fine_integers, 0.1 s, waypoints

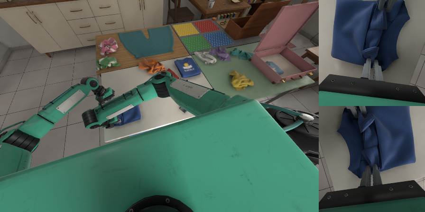R 425 164 836, 20 -29 -93, -3 -96 29, 6. L 567 163 836, -21 -34 -92, -4 94 -34, 7. Base. Head -18 62. Camera 117 -17 1499, 44 -14 -88, -30 -95 0
42502,16384,83614,28287,-26,2979,628,56707,16266,83582,78,-28832,5101,701,0,0,0,-3098,10810

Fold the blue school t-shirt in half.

42440,16309,83518,28358,-8,2917,2028,56721,16306,83560,82,-28832,5110,2001,40,0,1,-3098,10810
